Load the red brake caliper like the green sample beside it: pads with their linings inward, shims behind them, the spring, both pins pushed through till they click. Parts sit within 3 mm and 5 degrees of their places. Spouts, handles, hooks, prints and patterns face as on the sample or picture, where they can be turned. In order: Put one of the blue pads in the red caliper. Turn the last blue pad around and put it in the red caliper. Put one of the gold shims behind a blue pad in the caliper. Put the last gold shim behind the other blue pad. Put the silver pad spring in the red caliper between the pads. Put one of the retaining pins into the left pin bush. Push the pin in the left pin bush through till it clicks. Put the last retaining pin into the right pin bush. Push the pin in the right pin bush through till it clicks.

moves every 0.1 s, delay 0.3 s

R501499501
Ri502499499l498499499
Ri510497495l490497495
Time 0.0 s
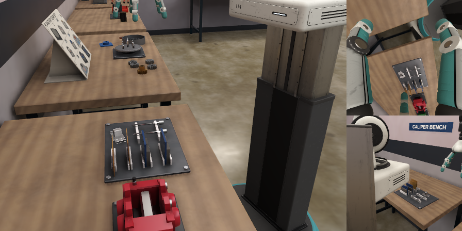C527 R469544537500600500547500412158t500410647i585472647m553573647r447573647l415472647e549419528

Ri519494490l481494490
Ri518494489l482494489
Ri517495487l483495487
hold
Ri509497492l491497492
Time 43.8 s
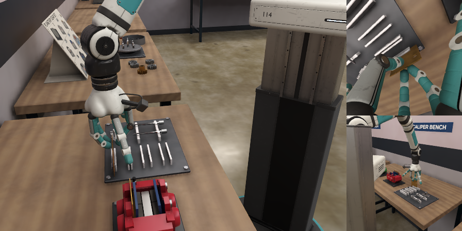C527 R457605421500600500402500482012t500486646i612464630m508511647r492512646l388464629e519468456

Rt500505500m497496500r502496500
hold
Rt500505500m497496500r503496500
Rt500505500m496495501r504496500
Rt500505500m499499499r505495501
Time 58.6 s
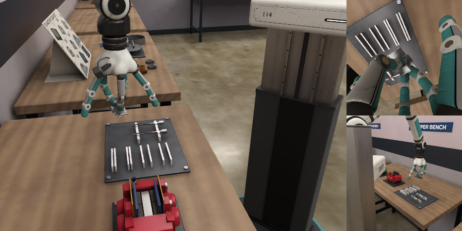C527 R461587434494600499464499593011t500487646i590471645m507512646r493512645l409470644e527449465

R520500444498504504500
R520500444498504503500
R520500444498505503500i499500500m492477484r508479486l501500500
R520500444498505503500
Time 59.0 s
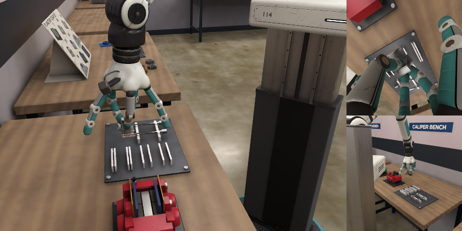C527 R469587410489599498471498596011t500487646i590471645m507512646r493512645l410471645e533450453

R520502444499504503500
R518502449499504503500
R516503456498504503500
R512502467498503502500
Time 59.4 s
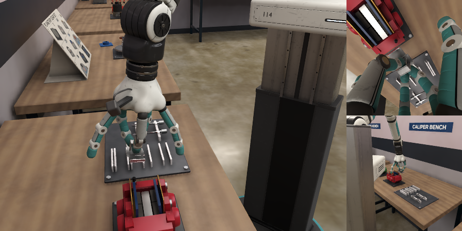C527 R477587388485599498477499597011t500487646i589471645m507512646r493512645l411471645e537454444

R508501479m492477484r507479486
R504500490499500501500
R501500497
R500499501
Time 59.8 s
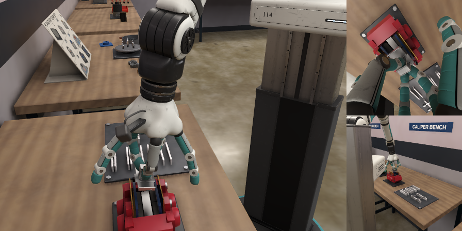C527 R483589370482598497482499598011t500487646i589471645m507512646r493512645l411471645e542461434

hold
hold
hold
Rm493477484r506479486
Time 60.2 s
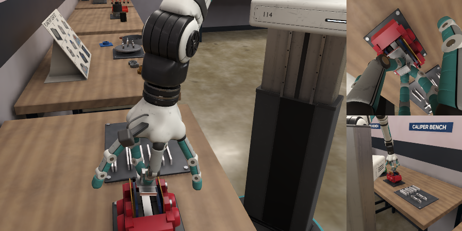C527 R483589369481598497481500598011t500487646i589471645m507512646r493512645l411471645e543462433

R498499503
hold
hold
hold
R500504501499501500500t500527480m494477485r505479487
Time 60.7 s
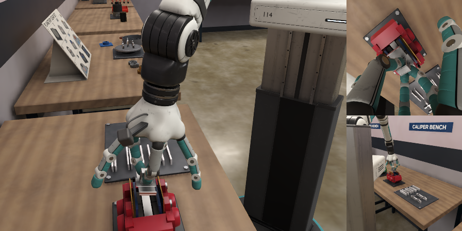C527 R483589369481598497481500598011t500487646i589471645m507511645r493511645l411471645e542462433

R500509501498501500500
R500512502498500500500
R500511502498500500500
R501510502
R502508502499500499500
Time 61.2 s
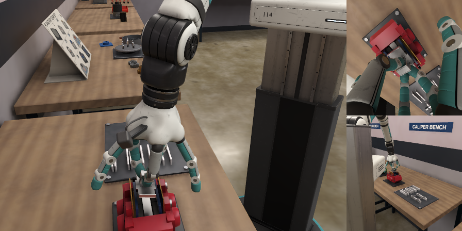C527 R483592369481598495482501598011t500486646i589471645m507511645r493511645l411471645e542463433

R501506501500500495500
R498505501501500492500
R495505501502500490500
R495505501502500490500
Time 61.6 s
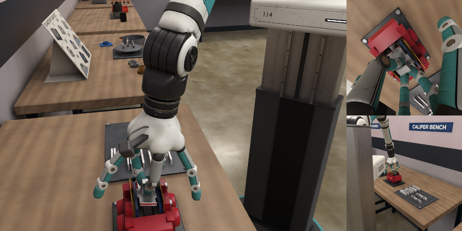C527 R483596369482598494482503598011t500486646i589471645m507511645r493511645l411471645e540466432

R497504501501500492500m495477485r504479488
R499504500500500495500
R500503501
R500503502
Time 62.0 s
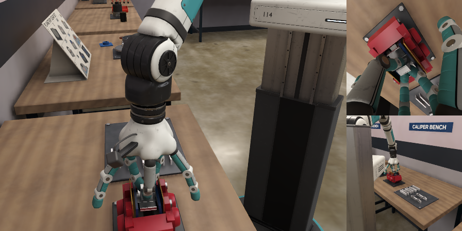C527 R482599369496600497483503598011t500486646i589471645m507511645r493511645l411471645e536473432

R500502502500500500500
hold
hold
hold
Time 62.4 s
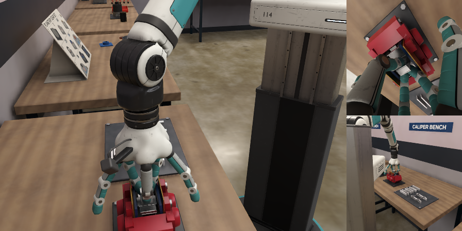C527 R482601369499600497483503598011t500486646i589471645m507511645r493511645l411471645e535475432

Rt500522486m493484490r506487492
Rt500508496m499494497r501494497
Rt500499500m501500500r499500500
Rm501500500r499500500
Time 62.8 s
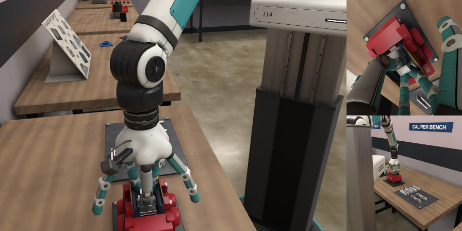C527 R482601369499600497483503598011t500486646i589471645m507511646r493511645l411471645e535475432

Rm501500500r499500500
Rt500500499m501501500r499501500
Rt500498499i502500499m503502500r497503500l498500499
Rt500496499m504503500r496504500
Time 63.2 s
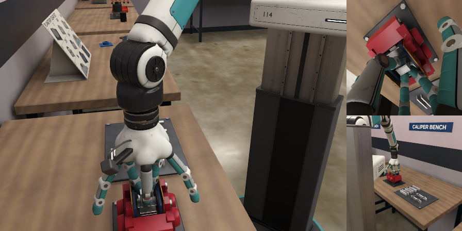C527 R482601369499600497483503598014t500484647i589471645m508512646r492512646l411471645e535475432

Rm504504500r495504500
Rt500499500r495504501
R500499501m505504501r494504502
R500495502
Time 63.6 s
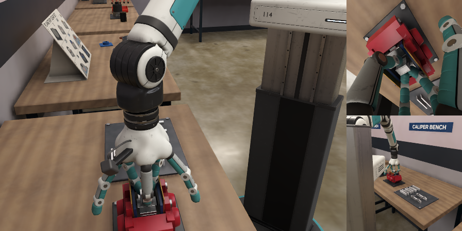C527 R482601369499600497483503598018t500480646i590471644m508514644r492514644l409471644e535475432

R500490502m506503502r493503502
R500481502m506503502r493503502
R500476501m505502502r495501502
R500478501i508497496m500499501r501499501l492497496
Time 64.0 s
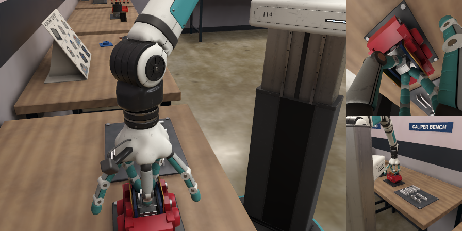C527 R482599369499600497483503598023t500480646i590471644m510516645r489517645l409471644e536474432

R500486501t500499500i515495492m498498500r503498500l488496493
R500493501i513496492l487496492
R500497501i512496491m499500500l488496491
Ri504499496l490497492
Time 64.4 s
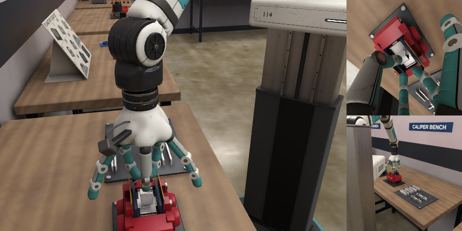C527 R482591369499600497483503598026t500480646i599468640m513517646r487517646l402468641e537469434

Ri505498496l493497494
Ri504498496r500501500
Rl498499498 B499505500
Ri504499497 B498513500
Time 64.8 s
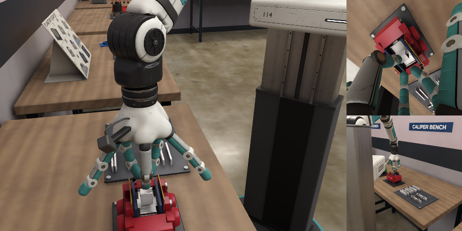C527 R482591369499600497483503598025t500480646i606466636m512517646r488516646l390464631e537468434

B496523500
B494533500
Ri504499496 B493541500
B492547500
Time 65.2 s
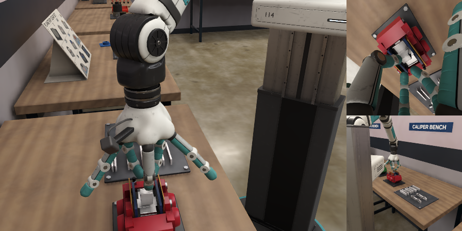C527 R486591367500600497483503598025t500480646i609465633m512517646r488517646l388463629e541468432

B491552500
B490556500
B489559501
B489559501
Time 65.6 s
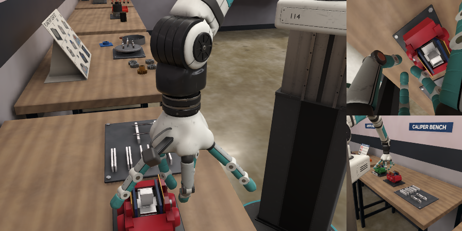C527 R504591357499600497483503598025t500480646i612464629m512517646r488517646l388463629e559468422

B490558500
B491555500
B491551500
B492546500
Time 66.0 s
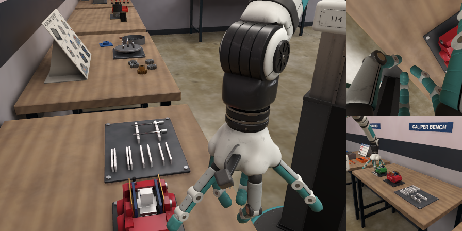C527 R527590345499600497483503598025t500480646i613463629m512517646r488517646l388463629e582468410

B493539500
B494530500
B496521500
B498512500
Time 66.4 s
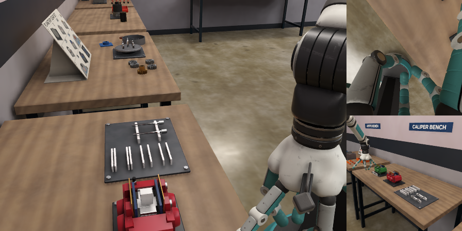C527 R545591335499600497483503598025t500480646i613463629m512517646r488517646l388463629e599468401

hold
hold
hold
hold
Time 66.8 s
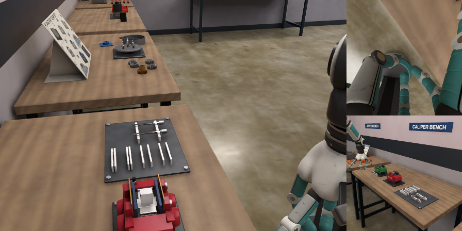C527 R550591332499600497483503598025t500480646i613463629m512517646r488517646l388463629e605469398

hold
R498500507t500502500m499498500r501498500
R494501514t500503499i499500501m498498499r501498499
R488502526500500501500t500510495i496501504m494492496r505493496l504501503
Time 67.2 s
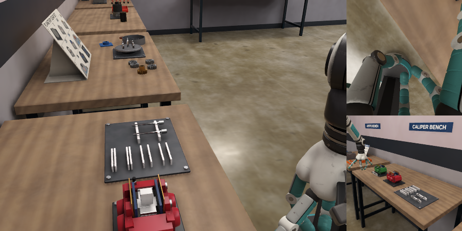C527 R550591333499600497483503598025t500480646i613463629m512517646r488517646l388463629e605468398

R484503537500500502500t500500501i501500500m500499501r501499501l499500500
R479504547500500502500t500504499i499501501m498497499r502497499l501501501
R476505553500500502500t500496503i501500499m502503502r498503502l498500498
R475506556500500502500i502499498r499502501l499500499
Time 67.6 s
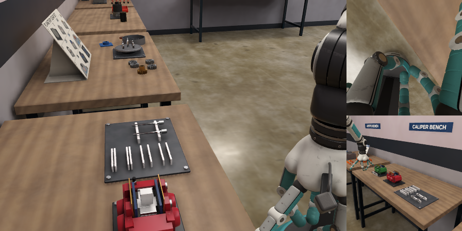C527 R547592340498600497483503598014t500486644i611464631m509512644r491513644l390464631e603467400

R475506557500500502500
R475506557500500502500
R475506556500500503500
R475506556
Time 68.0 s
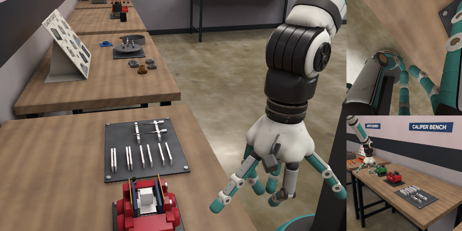C527 R535595365495600497483503598019t500482647i612464630m510514646r490515646l387464629e596461412

R475506556500500502500
R475506556500500503500
R476506556501500503500
R476506556501500502500
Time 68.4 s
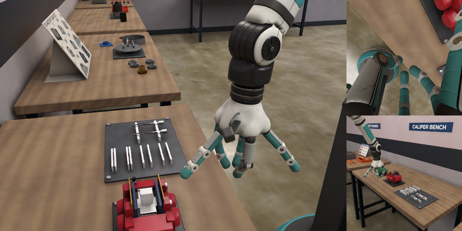C527 R524598389492600496482503598020t500482647i613463629m511515647r490515646l387464629e590459424

R475506556500500502500
R475506556500500503500
R476506556
R476506555501500503500
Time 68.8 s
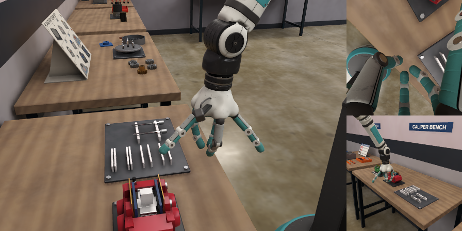C527 R513601413489599496482502598020t500482647i613463629m511515647r490515646l387464629e584461436

R475506555501500503500
R476508555500500503500
R477510553500500503500
R480514547
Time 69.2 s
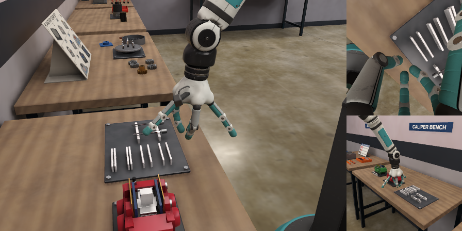C527 R502604437485599497482501598020t500482647i613463629m511515647r490515646l387464629e578465449

R484515538500500502500
R490512526
R494507515
R498502506
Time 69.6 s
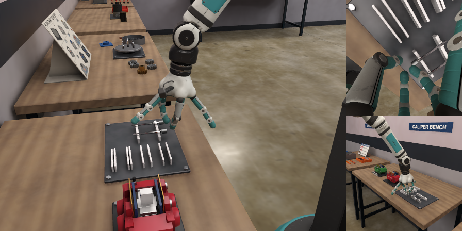C527 R493610457483598496482501598020t500482647i613463629m511515647r490515646l387464629e574474460

R501500502501501501500
R502499501
hold
hold
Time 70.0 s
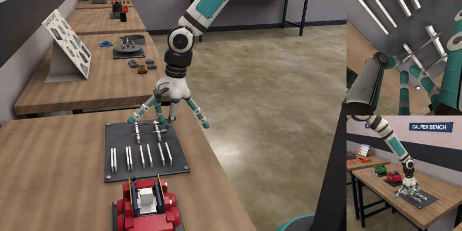C527 R491612461482598496482500598020t500482647i613463629m511515647r490515646l387464629e573477462

hold
R502498499
R502498498
hold
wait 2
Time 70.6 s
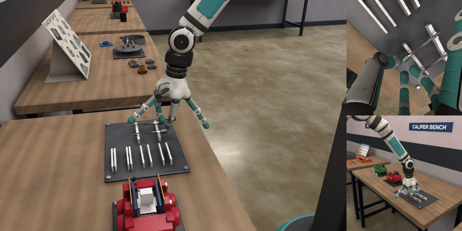C527 R491612461481598497483500598020t500482647i613463629m511515647r490515646l387464629e573477462

R500503501
R499508500
R499511500499499500500
R498511500
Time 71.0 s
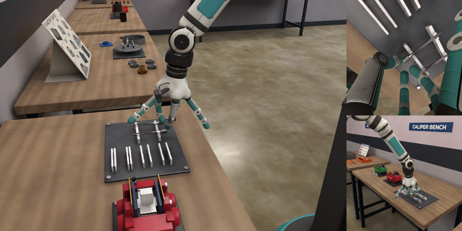C527 R491612461481598497483500598020t500482647i613463629m511515647r490515646l387464629e573477462

R499510500500500500500
R500508500
R500504500
hold
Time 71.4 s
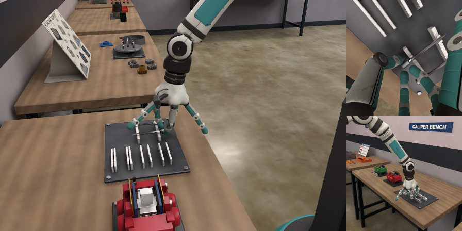C527 R490618461482598496482500598020t500482647i613463629m511515647r490515646l387464629e572482462

hold
R501498500t500502500m501499501r500499501
Rt500505500m498496501r502497501
Rt500506500m498496500r503496500
Rt500506500m497495500r504495500
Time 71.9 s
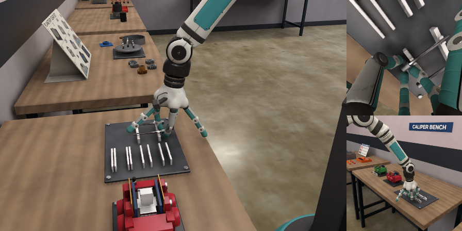C527 R489619461482598496482500598019t500482647i613463629m509514646r489515646l387464629e572484462

Rt500501499m500499499r504495499
Rt500503499m499497499r501498499
Rt500513492i498501502m493490493r506491493l502501502
Rt500524485i495501504m488482487r511485488l504501504
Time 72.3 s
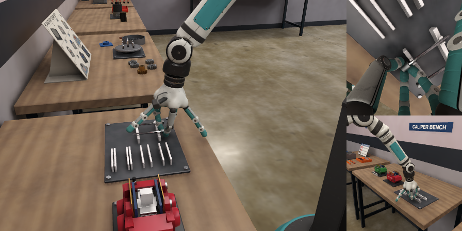C527 R489619461482598496482500598012t500486648i613463629m508512648r492511648l387464629e572484462

Rt500529479i493502506m485478482r514480483l506502505
Ri494502505l506502505
Rt500527480i494502505l506502505
Ri494502505l506502505
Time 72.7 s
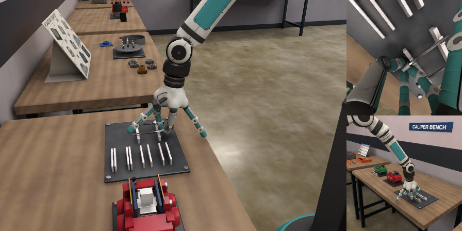C527 R489619461482598496482500598008t500489646i608465633m507511646r494510646l391465632e572484462

Ri494502504l506502504
R501498500i495502504l506502504
R501493500l507502504
R502486500i497501502r513480484l507502504
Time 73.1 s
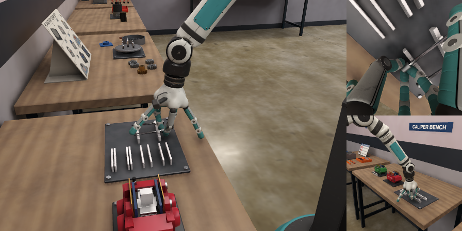C527 R489619461482598496482500598007t500489646i601467639m506511646r494510646l398467638e572484462

R503478498i500500499m487478483l507502504
R506473493499500500500i501500499l507502503
R510474482496500500500i498501501
R516481471494500499500i495502503
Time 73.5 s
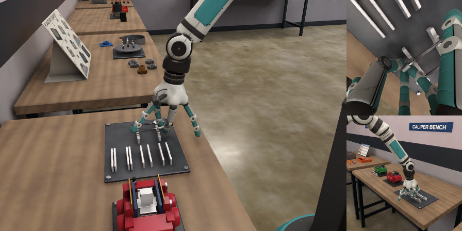C527 R490614461481598496482500598007t500489646i597468642m506511646r494510646l406470643e573479462

R522488460492500499500
R526493452491500498500
R528495448490500498500i497501501r512480484
R529495448490499498500
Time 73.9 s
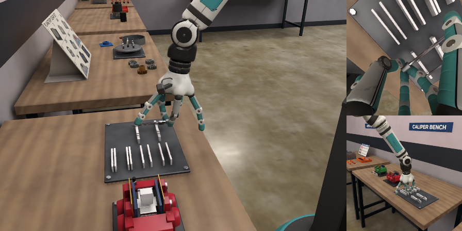C527 R495606449482598489482508598007t500489646i594470643m506511646r494510646l411471645e576469458

R529495449489500499500i497501501
R528495448489500499500
R526496447489500498500
R523496446490499498500
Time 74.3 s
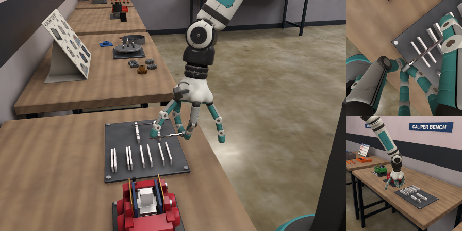C527 R507604426484595475482522596007t500489646i591471644m506510646r494510646l411471645e579464450

R520497445490499498500
R516498444489500499500
R514499444489500499500
R512499445490500498500
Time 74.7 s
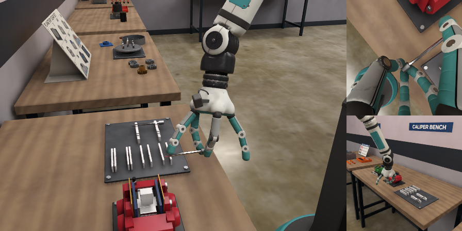C527 R516603405487592463483535592007t500489646i590471645m506510646r494510646l411471645e581462443

R510499451491500498500
R509499460492500499500
R506499473494500500500
R504499484496500500500
